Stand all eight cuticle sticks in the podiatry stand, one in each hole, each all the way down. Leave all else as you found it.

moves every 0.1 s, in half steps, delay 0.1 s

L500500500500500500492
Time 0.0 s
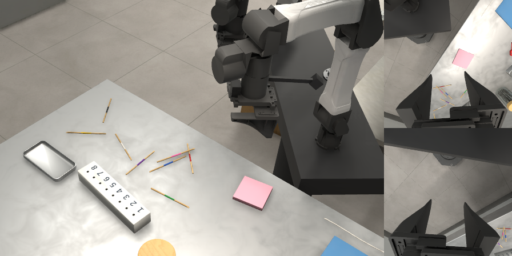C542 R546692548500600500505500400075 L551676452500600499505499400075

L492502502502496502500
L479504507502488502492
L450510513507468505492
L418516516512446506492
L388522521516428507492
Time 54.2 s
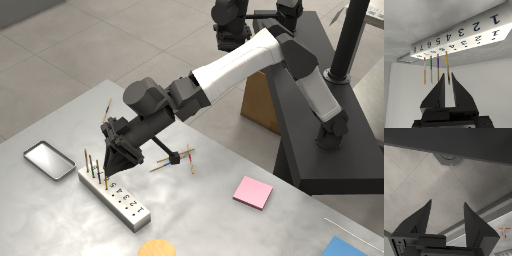C542 R546692548500600500505500400075 L459693427421554472535502406016

L530482524503500497500
L538480530508498490497
L535490539516498478500
L540518550524496462500
L548542559531492448500
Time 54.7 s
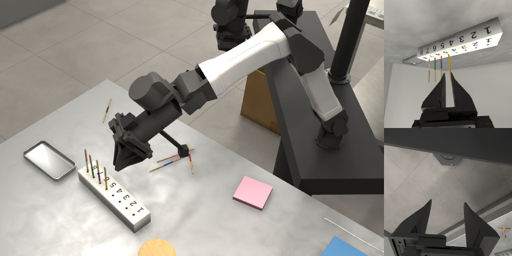C542 R546692548500600500505500400075 L466693433427564475536505407013

L561564570537488434500
L580582582538484424500
L600580588537482418500
L610564586533482419500
L598540570523484431500
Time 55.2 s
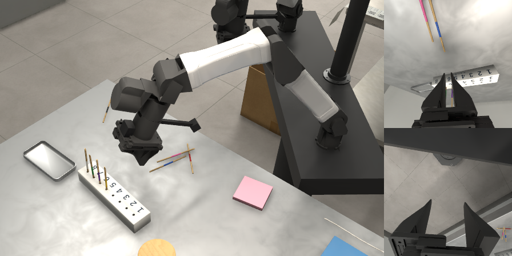C542 R546692548500600500505500400075 L482707449471595492549508413013

L571520550515488449500
L542508530508494470500
hold
hold
hold
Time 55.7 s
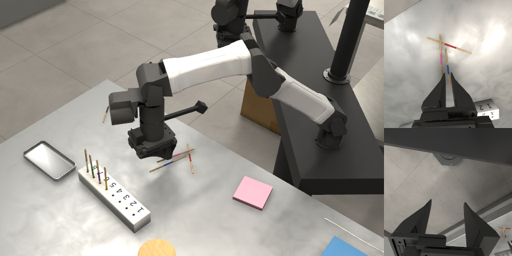C542 R546692548500600500505500400075 L494710457500600500555500417013

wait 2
L500510502
L502516500
L504526499502498500500
L504532501
L502530500502498500500
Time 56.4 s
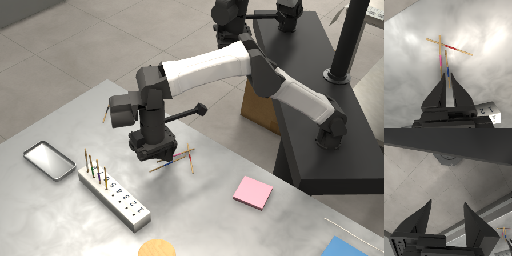C542 R546692548500600500505500400075 L494714457500600501556501417013

L497522497
L495516497
L498516498
L502518498
L504518499
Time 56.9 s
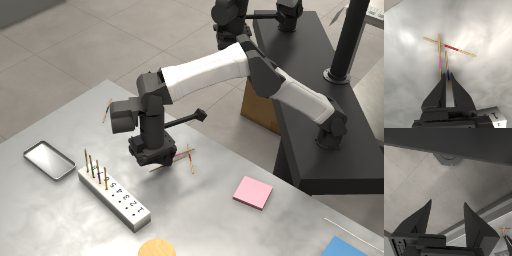C542 R546692548500600500505500400075 L493716457499600501556501417013

L504518501
hold
L506520499501498496487
hold
hold
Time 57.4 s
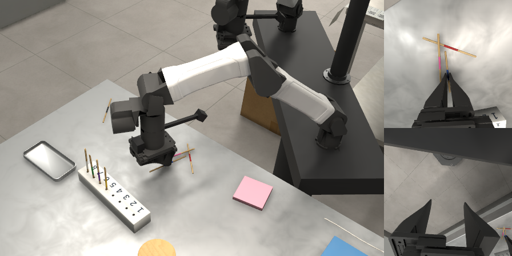C542 R546692548500600500505500400075 L493716457499600500556501417003

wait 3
L502508502502500498506
L499496506502496498500
L496478517502484500500
L489460533502466502500
L482454557502442500500
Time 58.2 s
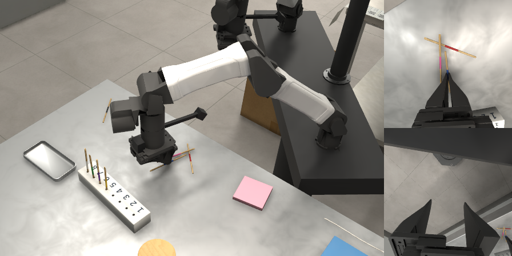C542 R546692548500600500505500400075 L493714458499600501560501420003

L476452577500420500500
L470460587500404502500
L466470586500396502500
L470492578500394500500
L473510570502398498500
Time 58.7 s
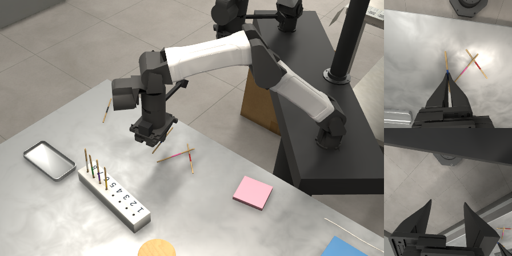C542 R546692548500600500505500400075 L488707475499600501596502472003

L480526556502412498500
L484532540500432500500
L493534524500458500500
L497532513500478498500
L499524506
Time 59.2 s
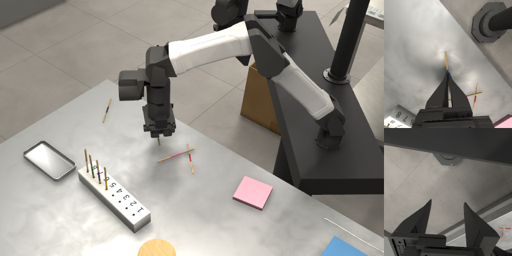C542 R546692548500600500505500400075 L485714484500600502597499525003

L498516502
L502514502
L502512502
L504510501
L502508502500500498519
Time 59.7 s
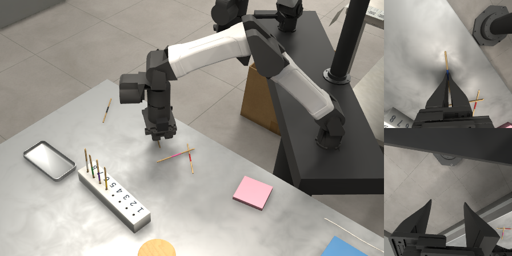C542 R546692548500600500505500400075 L484716485500600502596500527003

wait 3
L502506502
L502496502500500500500
L500484498500500502500
L503474493509500502500
L506466488520500506500
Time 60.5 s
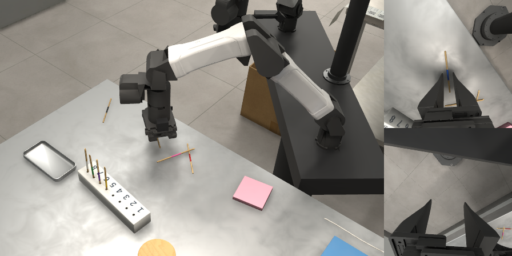C542 R546692548500600500505500400075 L484716484500600502596500527022

L505466476538500512500
L505470466553500517500
L508480463564500519500
L511486465566500518500
L509490475553500515500
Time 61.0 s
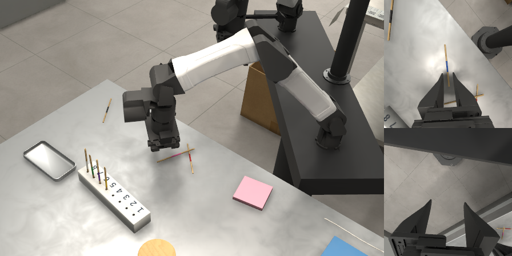C542 R546692548500600500505500400075 L486711479491593535596499527022

L506496482535500511500
L506500488519500504500
hold
L502504500504500499500
L500504500
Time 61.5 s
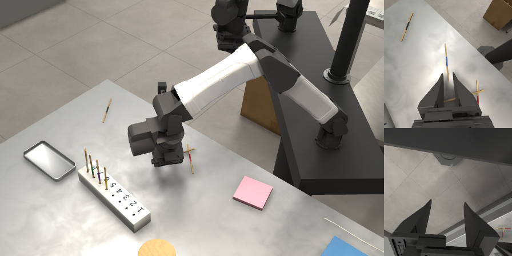C542 R546692548500600500505500400075 L487709475486584553596499527022

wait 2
L499508506
L498514511
L498524509500500498500
L498532509
L499532506
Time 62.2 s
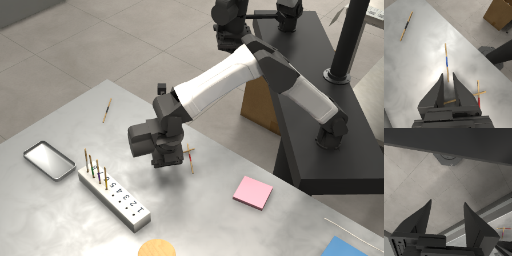C542 R546692548500600500505500400075 L486712477486584553596499527022

L501528504500500498500
L501524504
L501520504
L502520502
L502520500
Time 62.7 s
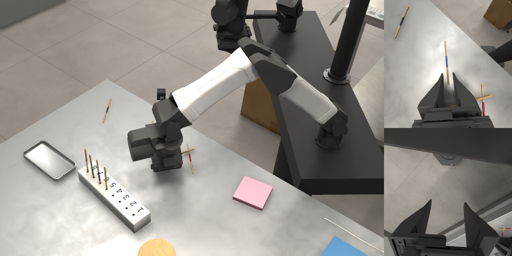C542 R546692548500600500505500400075 L486715477486584553596499527022

L502520502
L503522503500500498478
hold
hold
hold
hold
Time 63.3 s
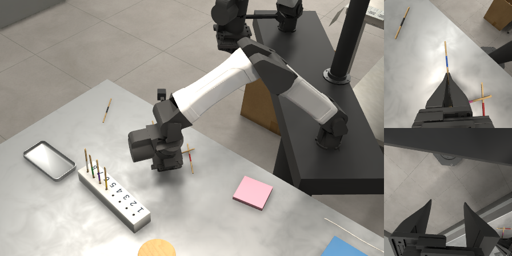C542 R546692548500600500505500400075 L486715477485583553596500527003

hold
L502510500497500497506
L500494498496502499500
L498476492493506504500
L493458485487512513500
L482442473476524530500
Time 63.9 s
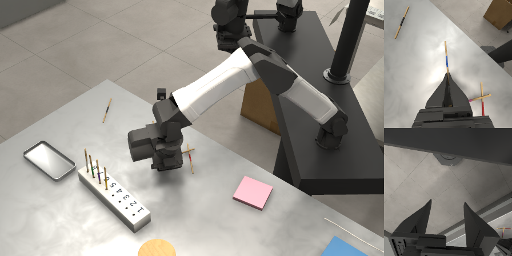C542 R546692548500600500505500400075 L486713476486584552597500526003

L472434457463534545500
L465434444451544556500
L462442433442550560500
L461452425435552558500
L457456419430552555500
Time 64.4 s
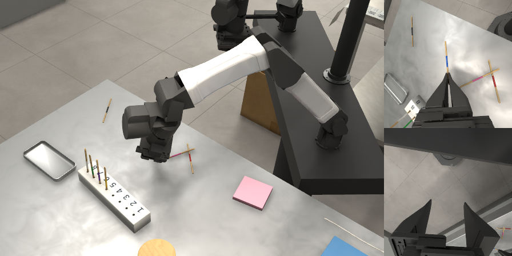C542 R546692548500600500505500400075 L480702466467589531593537491003

L454452414427550551500
L451444409423548548500
L449432403418546545500
L451422400415542542500
L454418397412538536500
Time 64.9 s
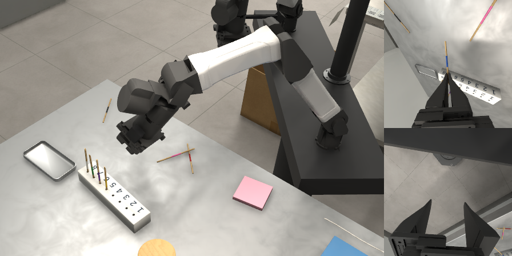C542 R546692548500600500505500400075 L469691446440580496560542432003

L459418399409532533500
L470432404415526525500
L481450414426518519500
L492478438449510511500
L499502461471506507500
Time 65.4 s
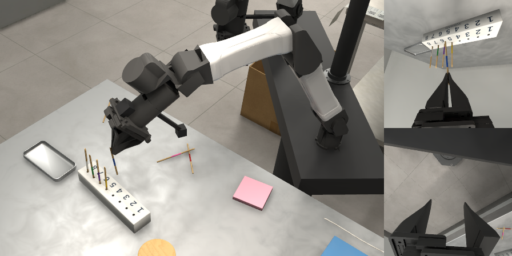C542 R546692548500600500505500400075 L463679428424558470540506409003

L505516478
L505518485494502501500
L504512489
L502504491
hold
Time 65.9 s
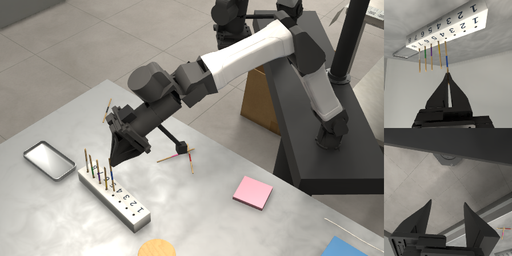C542 R546692548500600500505500400075 L463683424423555467538498408003

hold
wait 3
L502504500500500500500
L502508502
L502510498
L499508496500500500500
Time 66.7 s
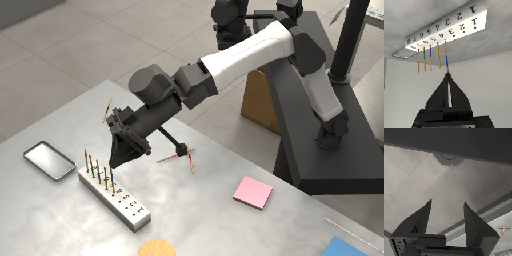C542 R546692548500600500505500400075 L464684424423555467538498408003

L498508498
L497510497
L498514498
L500516500
L500516500
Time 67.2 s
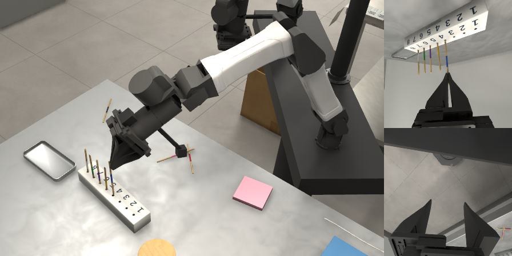C542 R546692548500600500505500400075 L463685423423554467538498408003

L500516498
hold
hold
hold
L502512500
hold
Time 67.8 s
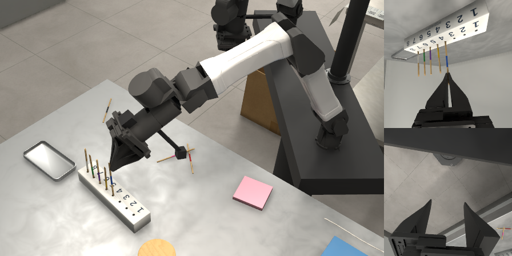C542 R546692548500600500505500400075 L463686423423554467538498408003

L502518500502500500500
L504522499504500499500
L502528500
L502532498506498501500
L502534498
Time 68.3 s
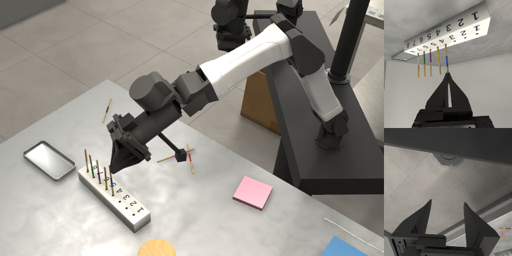C542 R546692548500600500505500400075 L463689423422554468539500408003

L503534497
L502530500
L502526500
L502520500
L502516500
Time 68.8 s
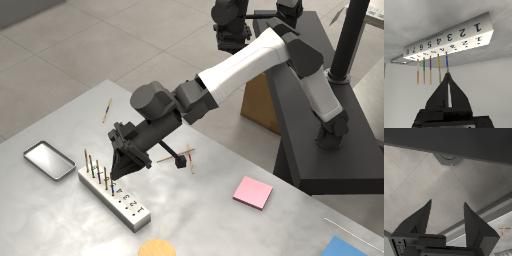C542 R546692548500600500505500400075 L463693423422553468539501408003

hold
L502516502
hold
L504516499503500497500
hold
hold
L502516502503500497513
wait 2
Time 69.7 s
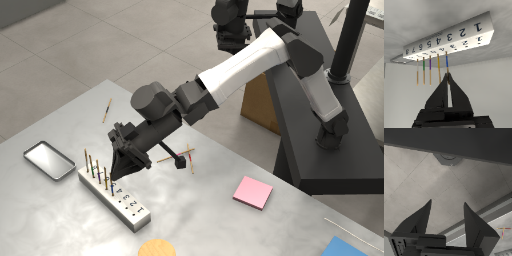C542 R546692548500600500505500400075 L463693423422553468539502408016

hold
L504514501
L507506503502500500500
L512496508
L527488521503502497500
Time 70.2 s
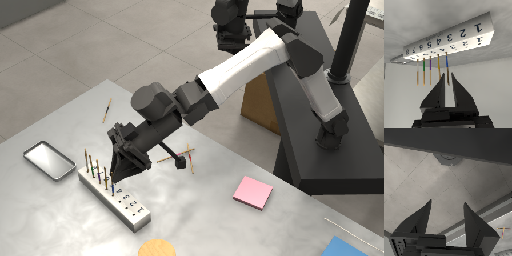C542 R546692548500600500505500400075 L464693423422554468539502408016

L538482532506502492506
L542496552514502480500
L539520573523502466500
L546542596532502450500
L555544609537500438500
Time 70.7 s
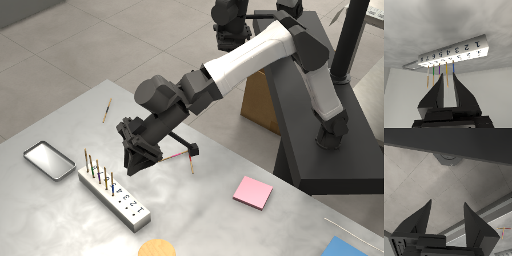C542 R546692548500600500505500400075 L473696435434571477538506408022

L569550616536498430500
L586558616534496425500
L599558613530496422500
L603548602524496425500
L585530577517496441500
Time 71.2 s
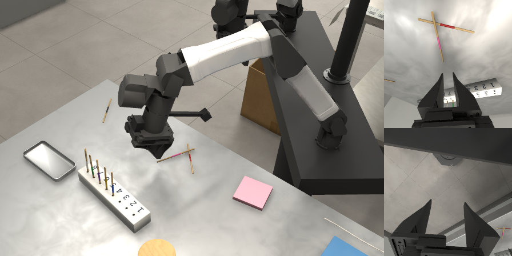C542 R546692548500600500505500400075 L491708459482598497544505410022

L558516550509498459500
L530506526
L511504512502500491500
L503504503
hold
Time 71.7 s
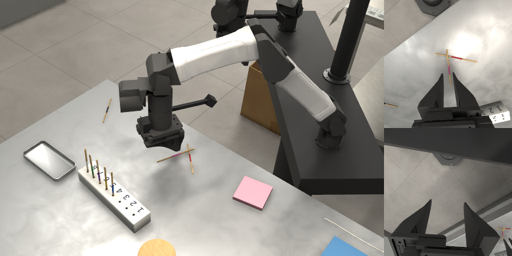C542 R546692548500600500505500400075 L498709465499600501545501411022

hold
L500508500500498498500
L503514495
L503524493498498498500
L506536490
L506536490497498497500
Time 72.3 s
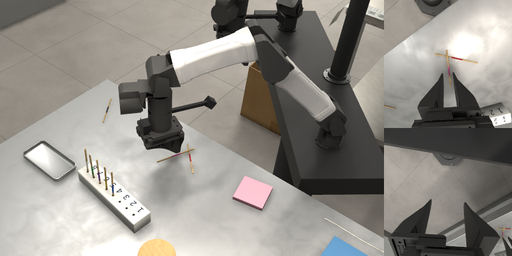C542 R546692548500600500505500400075 L498712464499600500546500411022

L506534490
L503526493500498498500
L503522495
L502518498
L502516500
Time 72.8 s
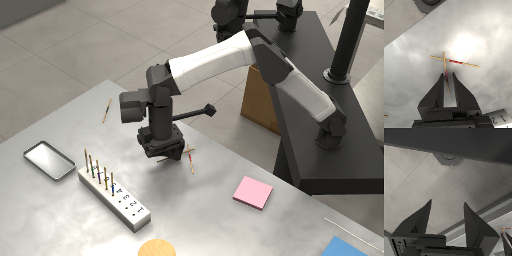C542 R546692548500600500505500400075 L499716463500600500547500412022

L503516497
L503518495500498498478
hold
hold
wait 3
L506506492497500497506
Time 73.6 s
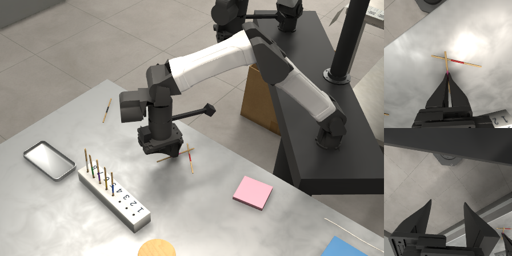C542 R546692548500600500505500400075 L498716464499600500547501412003

L505492493498496498500
L503476497498484498500
L497462503498470500500
L486452511497446503500
L481450517497422503500
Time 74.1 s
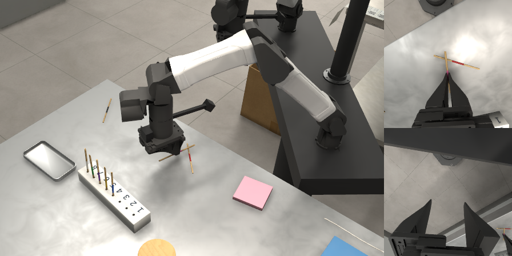C542 R546692548500600500505500400075 L498713465501600500560500420003

L477456517498406502500
L475466518498400502500
L474484514498398502500
L471498509498398502500
L474512502500400502500
